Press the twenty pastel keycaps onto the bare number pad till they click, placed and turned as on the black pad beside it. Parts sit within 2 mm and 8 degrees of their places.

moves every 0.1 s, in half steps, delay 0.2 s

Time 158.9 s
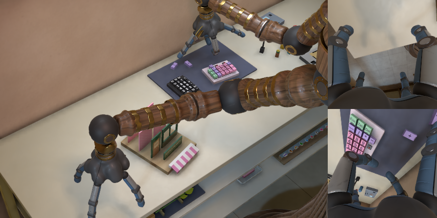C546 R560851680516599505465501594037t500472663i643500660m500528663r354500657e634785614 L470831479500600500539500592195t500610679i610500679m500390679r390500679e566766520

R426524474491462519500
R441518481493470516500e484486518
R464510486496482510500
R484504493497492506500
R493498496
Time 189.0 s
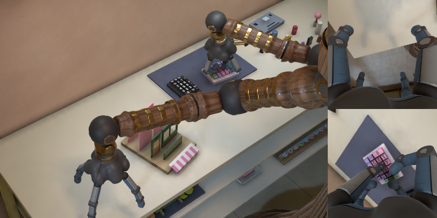C546 R577855658523596518427529439015t500499679i534500632m500534632r466500632e655794600 L470831479500600500539500592195t500610679i610500679m500390679r390500679e565767520

R516496474t500502499
R508512486
R504532496
R503544500
R501536499
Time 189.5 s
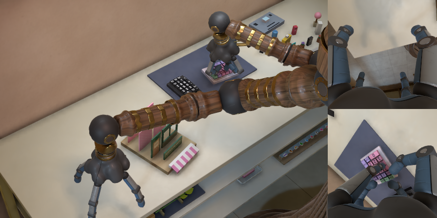C546 R580856654523596519426529439013t500501678i534500632m500534632r466500632e657795595 L470830478500600500539500592195t500610679i610500679m500390679r390500679e566766520

Rt500497502
R498508496
R494480492t500495503
R485474489t500496502
R480478484t500499501
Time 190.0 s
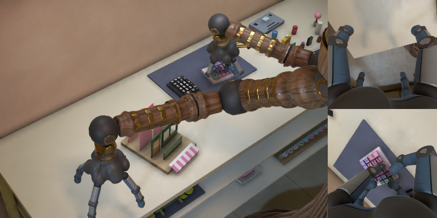C546 R579855654523596518427529439014t500500679i534500632m500534632r466500632e657796595 L470831479500600500539500592195t500610679i610500679m500390679r390500679e565766520

R482496484t500501500
R491514489t500502499
R500532497
R503542500
R501538499
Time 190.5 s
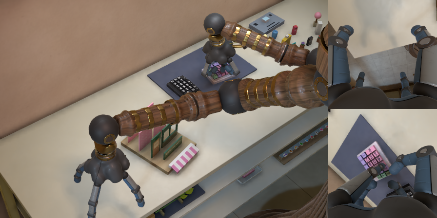C546 R575856652523596519426529439013t500501678i534500632m500534632r466500632e655795596 L470830479500600500539500592195t500610679i610500679m500390679r390500679e566766520

R498534496t500496502
R497508494
R496480496t500495503
R493474510
R491480522t500500501
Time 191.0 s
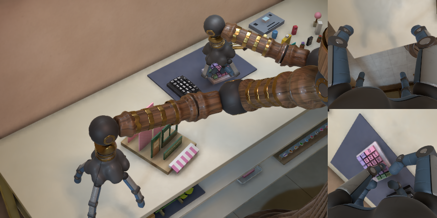C546 R575855652523596519427529439015t500499679i534500632m500534632r466500632e654795597 L470831479500600500539500592195t500610679i610500679m500390679r390500679e565766520

R492498517t500502499
R496514507
R500534503t500499500
R504546501t500500499
R501540499t500498501
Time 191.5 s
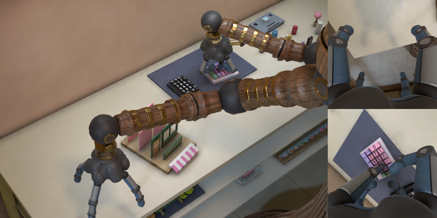C546 R573856656523596518426529439013t500502678i534500632m500534632r466500632e653793602 L470830479500600500539500592195t500610679i610500679m500390679r390500679e566766520

Rt500496502
R498540496
Rt500494503
R498534496
R497508494e503500503
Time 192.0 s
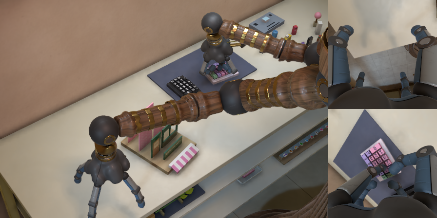C546 R574856657523595519426530440011t500504676i534500632m500534632r466500632e652793602 L470831478500600500539500592195t500610679i610500679m500390679r390500679e565766520

R496480496t500496503
R492474512t500497502
R489478523t500500501
R493496516t500501499
R499514507t500502499
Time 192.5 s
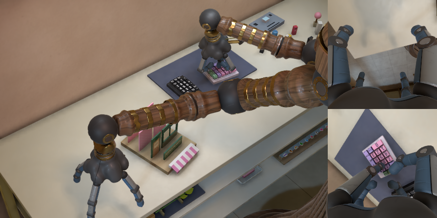C546 R571853659523596518426529439017t500498680i534500632m500534632r466500632e651792606 L470831479500600500539500592195t500610679i610500679m500390679r390500679e565766520

R500532500
R503542500
R501538499
R498534496
R497508494t500496502
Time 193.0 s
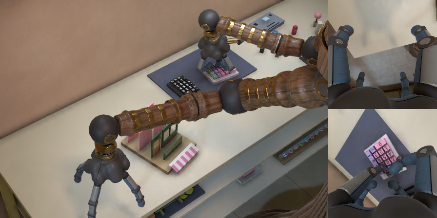C546 R571856661523595519426530440012t500503677i534500632m500534632r466500632e651791607 L470830478500600500539500592195t500610679i610500679m500390679r390500679e566766520

R497482497t500496502
R500474514
R502478527t500500499
R502496521t500501499
R502512510
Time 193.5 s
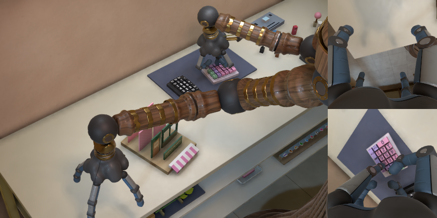C546 R570853664523596518426529439016t500499679i534500632m500534632r466500632e650790610 L470831479500600500539500592195t500610679i610500679m500390679r390500679e565766520

R503532503
R503542500
R500536497t500501500
R498534496
R497508494e500500506
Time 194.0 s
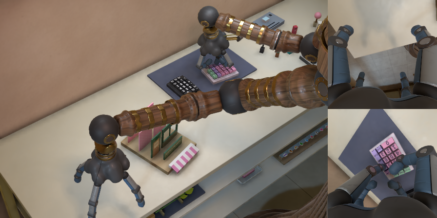C546 R571856666523595519426530440012t500503676i534500632m500534632r466500632e650789611 L470830478500600500539500592195t500610679i610500679m500390679r390500679e566766520

R494480492t500497502
R490472490t500497502
R485476486t500498501
R480488481
R475498480
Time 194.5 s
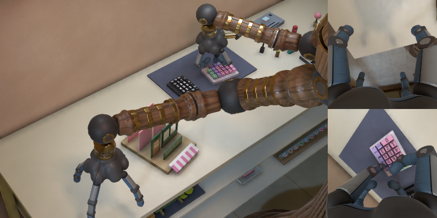C546 R568852665523596518426529439015t500499679i534500632m500534632r466500632e649789612 L470831479500600500539500592195t500610679i610500679m500390679r390500679e565766520

R480508487
R490518493
R500532497
R504540498
R503536497t500499501
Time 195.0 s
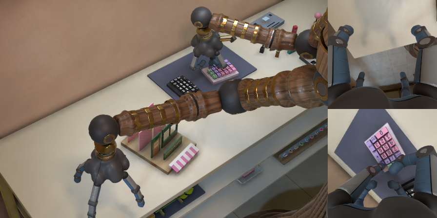C546 R564856662523596518426530439014t500501678i534500632m500534632r466500632e646788613 L470831479500600500539500592195t500610679i610500679m500390679r390500679e566766520

hold
R498508496t500497502
R498482493t500496502
R508474483t500497501
R517478473t500499500
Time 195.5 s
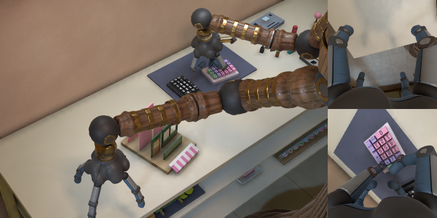C546 R563855662523596518427529439015t500500679i534500632m500534632r466500632e645788613 L470831479500600500539500592195t500610679i610500679m500390679r390500679e565766520

R517496473t500501500
R511512483
R504532496e499498504
R501544501
R503536500
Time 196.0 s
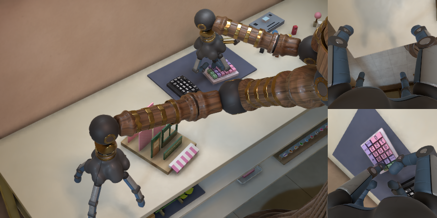C546 R566856658522596519426529439014t500501679i534500632m500534632r466500632e648790608 L470830478500600500539500592195t500610679i610500679m500390679r390500679e566766520

R500534497t500499500
R497508497
R497482494t500498501
R507474484t500498501
R516478471t500498501
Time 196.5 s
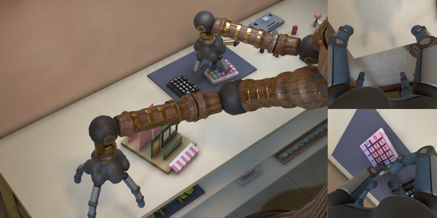C546 R566855658523596518427529439013t500501678i534500632m500534632r466500632e648790609 L470831479500600500539500592195t500610679i610500679m500390679r390500679e565767520

R517496473t500499500
R509512484
R504536496
R504550501
R501540499t500499501
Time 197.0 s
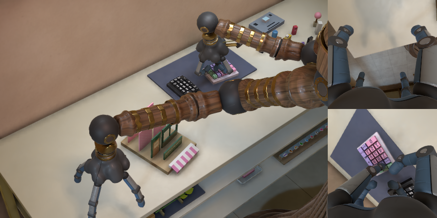C546 R569856653523596519426529439013t500502677i534500632m500534632r466500632e650793603 L470830478500600500539500592195t500610679i610500679m500390679r390500679e566766520

Rt500498502
Rt500497502
Rt500494504
R498534496t500492505
R497508494
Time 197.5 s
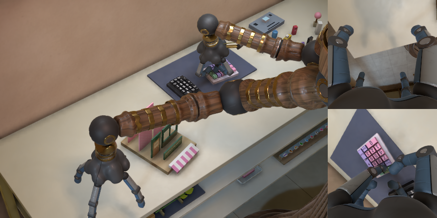C546 R569856654523595519426530440010t500505676i534500632m500534632r466500632e650792604 L470831478500600500539500592195t500610679i610500679m500390679r390500679e565766520

R496480493
R508474486t500492504e507500496
R517480473t500498500
R516496474t500500499
R509512484t500504498
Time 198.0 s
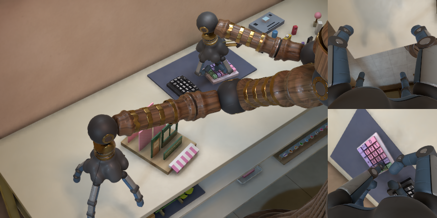C546 R569853651522596518426529439019t500495682i534500632m500534632r466500632e652794601 L470831479500600500539500592195t500610679i610500679m500390679r390500679e565766520

R504532496t500503498
R504544501t500503499
R503536500
hold
R497508494t500497501
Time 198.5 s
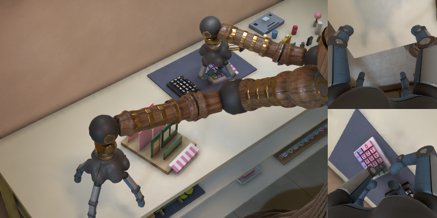C546 R572856650523595519426530440012t500502678i534500632m500534632r466500632e652794598 L470830478500600500539500592195t500610679i610500679m500390679r390500679e565766520

R493482493
R485474489t500499500
R480478484
R482496484t500501500
R493514490t500501500
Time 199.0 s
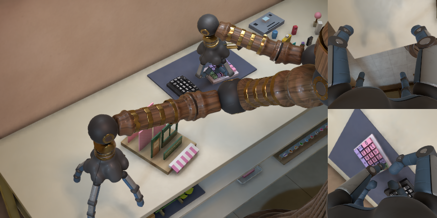C546 R568853648523596518426529439016t500499679i534500632m500534632r466500632e650794600 L470831479500600500539500592195t500610679i610500679m500390679r390500679e565766520

R500532497
R503542500
R501538499
R500534497t500497501
R496508496t500496502
